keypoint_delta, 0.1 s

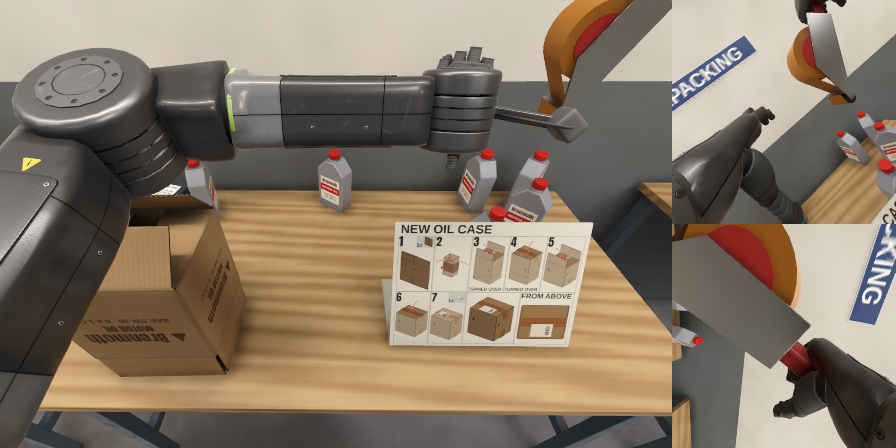R 514 68 566, 74 53 42, -48 -4 88, 11, tips 3 14 126, 20 41 65, 5 40 65, -10 34 62, -20 33 60. L 199 221 464, 22 81 55, -30 59 -75, 96, tips 15 36 106, 21 -130 107, 4 -130 108, -12 -131 105, -31 -124 84. Base. Head 0 43. Camera 1481, 0 69 72, 100 0 0

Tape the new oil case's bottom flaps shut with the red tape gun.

R500497499494503509504504490t500507500i500502494m499502493r499502493l501503494 L500500499501497504498502497t500501500i500500500m500500500r500500500 B482560501 E499500
